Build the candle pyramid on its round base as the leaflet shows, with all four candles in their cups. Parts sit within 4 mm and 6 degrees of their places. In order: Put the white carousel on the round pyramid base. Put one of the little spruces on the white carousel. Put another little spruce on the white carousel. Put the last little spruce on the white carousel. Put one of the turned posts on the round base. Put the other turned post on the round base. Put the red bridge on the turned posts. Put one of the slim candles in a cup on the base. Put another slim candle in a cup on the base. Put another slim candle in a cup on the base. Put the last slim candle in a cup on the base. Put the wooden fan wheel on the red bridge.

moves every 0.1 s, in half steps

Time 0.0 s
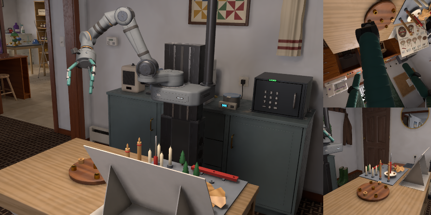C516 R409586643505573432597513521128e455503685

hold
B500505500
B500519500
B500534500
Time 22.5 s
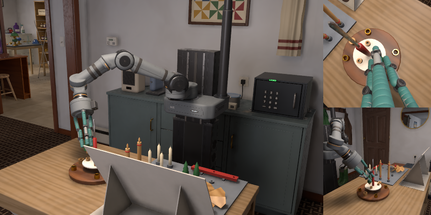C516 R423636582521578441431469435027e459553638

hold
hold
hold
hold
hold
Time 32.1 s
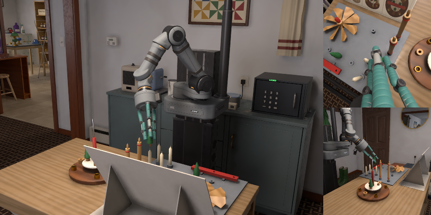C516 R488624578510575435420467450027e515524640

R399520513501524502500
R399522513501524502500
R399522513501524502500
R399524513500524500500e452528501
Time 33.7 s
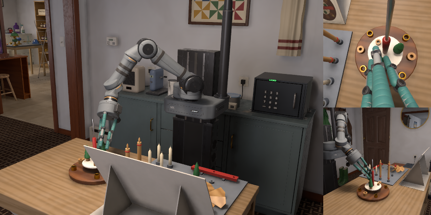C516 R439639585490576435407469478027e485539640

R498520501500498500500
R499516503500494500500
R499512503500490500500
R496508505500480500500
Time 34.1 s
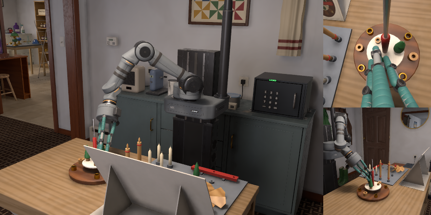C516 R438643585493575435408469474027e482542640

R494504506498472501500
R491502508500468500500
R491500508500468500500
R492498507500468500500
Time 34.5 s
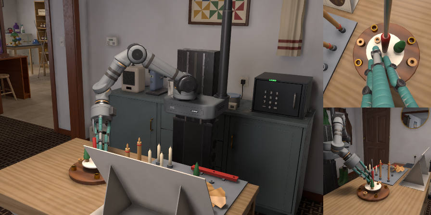C516 R437643586506576435415469457027e472545641

R494500506497470499500
R492500507498470501500
R490500506498470501500e467528499
R490500506500468500500
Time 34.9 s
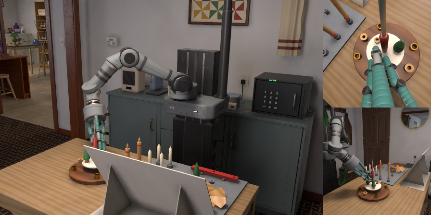C516 R435643587523576439429469436027e464550641

R491500505500468500500
R490498506498470501500
R490498506498470501500
R491498505498470501500
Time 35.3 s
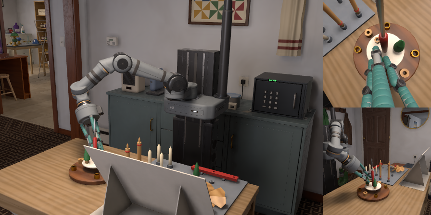C516 R433643588537575446447469421027e455557639

R489500504500470500500
R489500504500470500500
R489500504500470500500
R491500505500474500500
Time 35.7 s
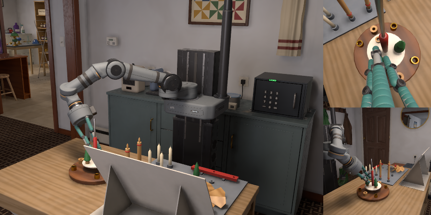C516 R431643588548576456466469411027e447564637

R493502504500480500500
hold
hold
R498500504
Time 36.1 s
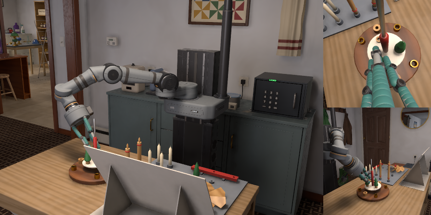C516 R430643588552575460475469408027e444568637

R498500504501500502500
hold
hold
R501502502504502507500
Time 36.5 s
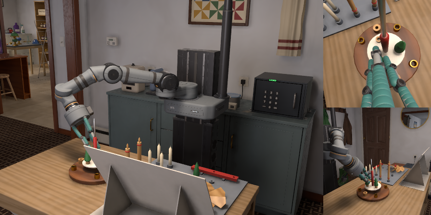C516 R430643588552575460475468408027e444568637

R503502501507502512500
R504500500506500510500
hold
hold
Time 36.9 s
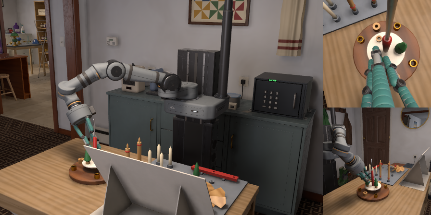C516 R431643588547580462477470408027e448564635

hold
R499500503
R499500503501500502513
hold
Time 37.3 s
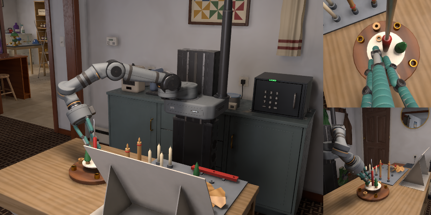C516 R431644588547580462477470408029e448564635

hold
hold
hold
hold
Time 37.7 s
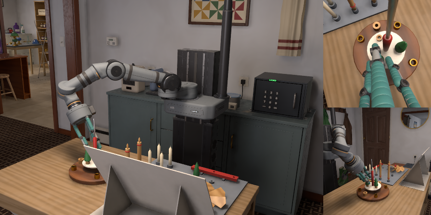C516 R431643588547580462477470407040e448564635

R495492503
R484474512
R476458519
R478450522
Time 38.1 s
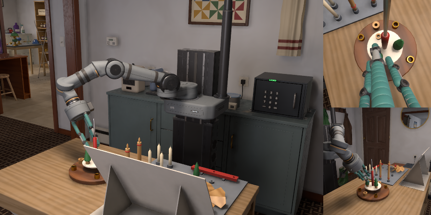C516 R428638590547580462477470408040e446562637

R495446524500500500505
R523442519
R555446514501500497500
R586460505501502497500e574432491
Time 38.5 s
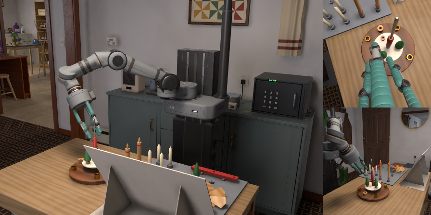C516 R432627594546580462476470408045e451551640

R604476494499504498500e592436487
R611488488499506498500e595442488
R610496486501508497500
R609502484501510497500
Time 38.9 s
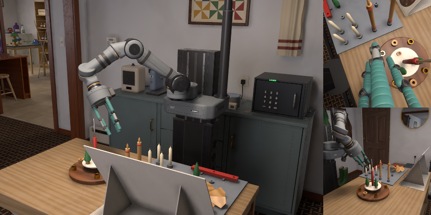C516 R455623592545579458471469410045e472537638

R610506481501512497500
R610508481499512498500
R608510482499510498500
R605510482500510496500
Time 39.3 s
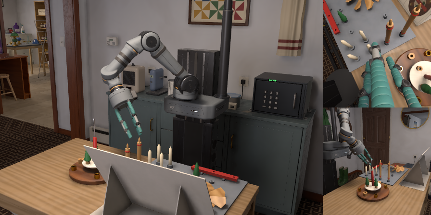C516 R475625589542578453463468413045e490529637

R604512480500512496500e580482497
R607514481499512498500
R609516480499510498500
R603524478499512498500
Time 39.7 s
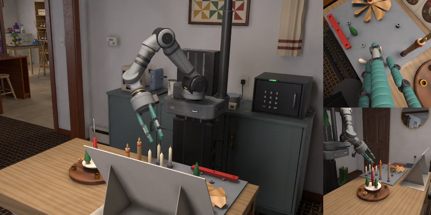C516 R498628584539577449455467417045e507526636

R599532474499512498500
R599538474499512498500
R596540473500510500500
R590540475500510500500
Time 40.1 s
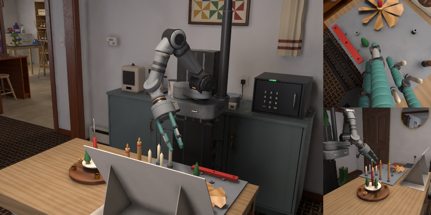C516 R520635579535575444447467422045e518527633

R577538477
R557530483500504500500
R532520488
R513508495
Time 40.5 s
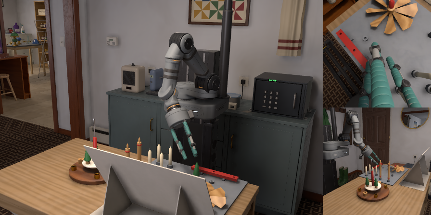C516 R535643574533575443444467424045e526531629

Re508504502
hold
hold
hold
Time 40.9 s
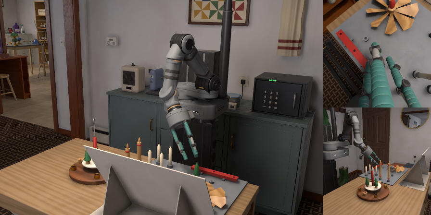C516 R536643574533575443444467424045e527532629

R506516483
R512532470499500498500
R519540465
R518540468500500500500
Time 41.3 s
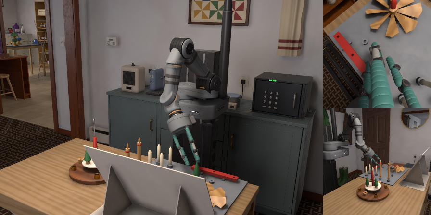C516 R538649569534575443444467424045e526537624

R515534475
R511526479
R507514489
hold
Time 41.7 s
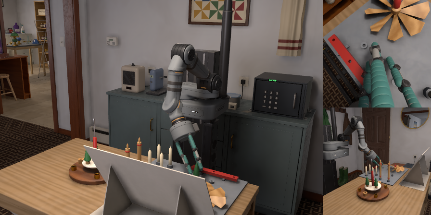C516 R541654564534575443444467424045e527542619

hold
R500500500500500500470
hold
hold
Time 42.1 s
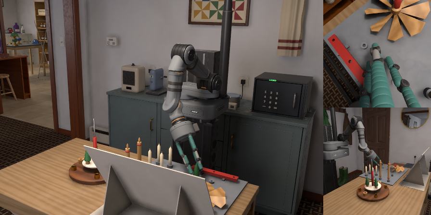C516 R541654564534575443444467424038e527542619

hold
hold
hold
hold
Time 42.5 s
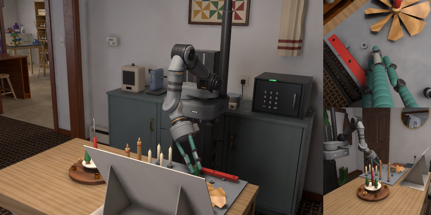C516 R541654564534575443444467424028e527542619

hold
hold
hold
R498474501
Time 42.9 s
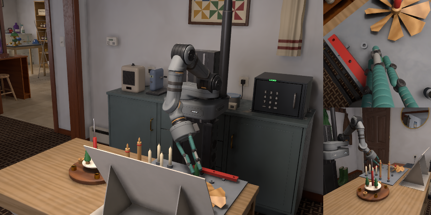C516 R541654564534575443444467424027e527542619

R491446501500504500500
R470428504500512500500
R453426507500520500500
R440436508502528499500
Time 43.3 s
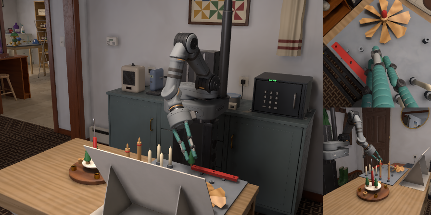C516 R533639565526575439436467431027e530531626

R433450509502532499500
R431460508500534500500e513474538
R429464510500536500500
R428466512501538502500
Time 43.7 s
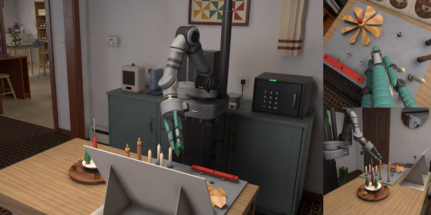C516 R518630568510575435420467450027e532524635

R427470511501538502500
R425472512500536500500
R426474516500536500500
R425478519501536502500
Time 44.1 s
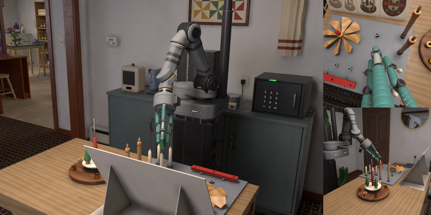C516 R502624571492575435409467473027e534520640

R423480520503536501500
R423484520503536501500
R421490519501536502500
R420498515501538502500
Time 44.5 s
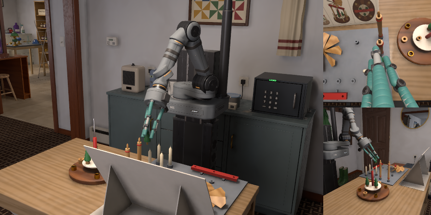C516 R486621576475576440406467498027e534518641

R420504510501538502500
R421512505501536502500
R421518500501536502500
R422522497499538503500
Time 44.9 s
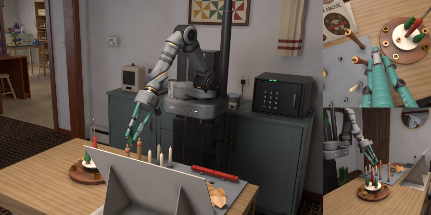C516 R468624577460576449409467524027e530522638

R424524496500538504500
R426526497502536503500
R428528496501534502500e494586494
R420532494501532502500
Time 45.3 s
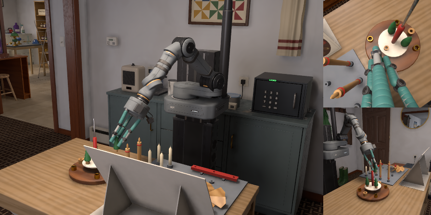C516 R453630576448576462418467546027e528536634

R414532493499528503500
R432532491499518503500
R454526493
R477512497
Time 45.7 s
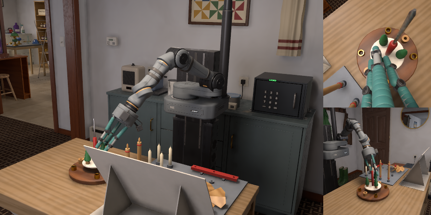C516 R440637575443576469424466555027e521548630

R493504500
hold
hold
hold
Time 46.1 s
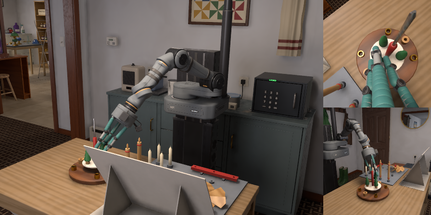C516 R440637575443576468424466555027e521548630

R502504503496502500500
R505508509492502498500
R505508509493502500500
R502508503
